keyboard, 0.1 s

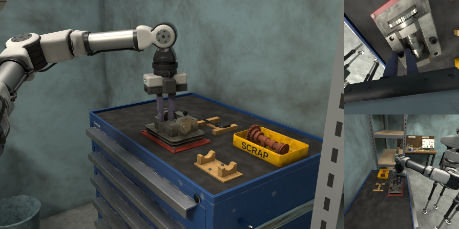R -19 320 926, 1 100 0, 95 -1 32, 18. Base. Camera 1357, 0 32 95, 100 1 0

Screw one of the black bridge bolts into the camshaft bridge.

> d1 q13
